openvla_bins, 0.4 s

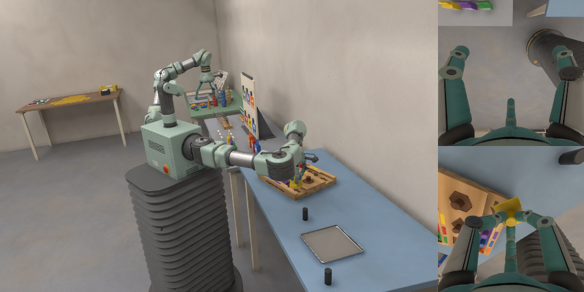R 352 148 1444, 12 91 40, -92 26 -31, 16, tips 0 -16 146, 14 8 146, -14 8 146. L -62 -314 1978, 11 92 37, 64 22 -74, 142, tips 0 82 147, 71 -41 147, -71 -41 147. Base. Camera 1648, -11 -92 -37

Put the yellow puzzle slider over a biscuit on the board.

179 106 169 137 180 148 3 128 128 128 128 128 128 128 128 128 128 128 128 128 128 128 255 128 128 128 128 128 128 128 128 128 128 128 128
